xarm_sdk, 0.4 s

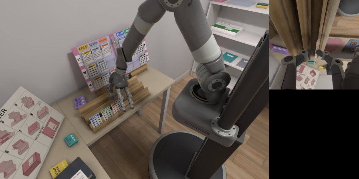R 502 200 880, 8 37 -93, -98 20 0, 12, tips 0 -19 176, 30 125 157, 0 16 178, -30 125 157. Base. Camera 8 639 1558, 44 -58 -68, -81 -59 -3
arm.set_servo_cartesian([501.8, 200.3, 879.7, -179.7, 22.1, -101.6])
arm.set_gripper_position(68)
arm.move_thumb(0.0, -19.0, 175.6)
arm.move_index(30.3, 124.5, 156.6)
arm.move_middle(0.0, 16.5, 178.2)
arm.move_ring(-30.3, 124.9, 156.8)
base.move(0.0, 0.0, 0.0)

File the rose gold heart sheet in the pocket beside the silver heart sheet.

arm.set_servo_cartesian([496.5, 199.5, 867.9, -179.7, 22.1, -102.1])
arm.set_gripper_position(66)
arm.move_thumb(0.0, -19.0, 175.5)
arm.move_index(30.3, 124.1, 157.1)
arm.move_middle(0.0, 16.6, 178.2)
arm.move_ring(-30.3, 124.8, 156.9)
